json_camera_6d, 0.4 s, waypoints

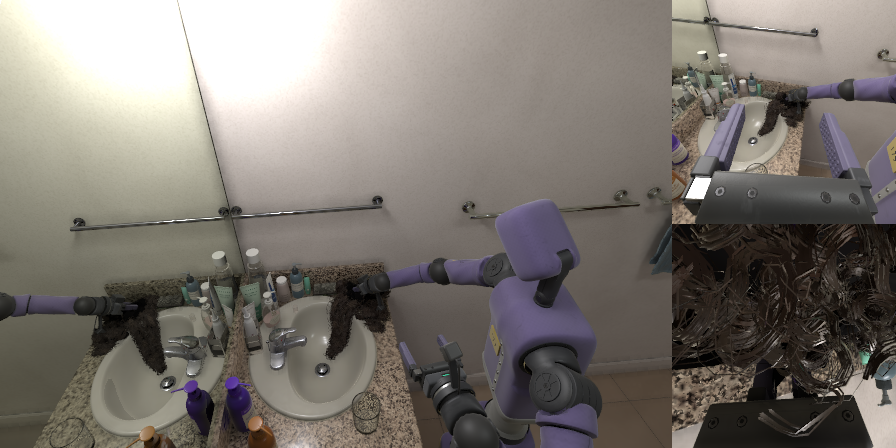R 85 252 1452, -46 27 84, -74 41 -54, 11. L 166 231 700, -24 -49 84, 97 -11 21, 68. Camera 1923, -5 -82 -57
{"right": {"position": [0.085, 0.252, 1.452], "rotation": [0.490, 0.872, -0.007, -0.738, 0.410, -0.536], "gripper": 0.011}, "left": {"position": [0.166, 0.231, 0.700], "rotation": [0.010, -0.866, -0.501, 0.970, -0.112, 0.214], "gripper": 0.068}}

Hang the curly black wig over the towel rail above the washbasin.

{"right": {"position": [0.057, 0.163, 1.326], "rotation": [0.637, 0.744, 0.199, -0.494, 0.593, -0.636], "gripper": 0.005}, "left": {"position": [0.166, 0.231, 0.700], "rotation": [0.011, -0.865, -0.501, 0.970, -0.112, 0.214], "gripper": 0.068}}
